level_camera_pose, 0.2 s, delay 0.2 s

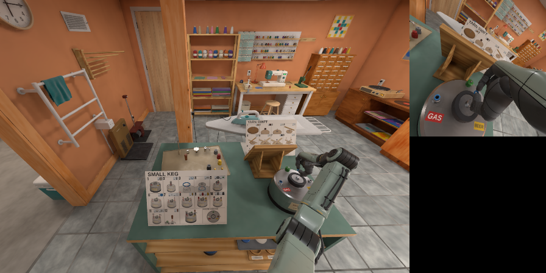R 519 604 513, 0 100 5, 16 -5 99, 1, tips 23 41 129, 25 69 131, 8 54 78, -13 51 69. Base. Head 57 36. Camera 830, 0 59 81, 100 0 0
R630651378500600505516495599001t500500500i500500500m500500500r500500500 B500500500 E500500

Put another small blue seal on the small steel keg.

R649660376501600505523495597000t501505498i501496498 E499500
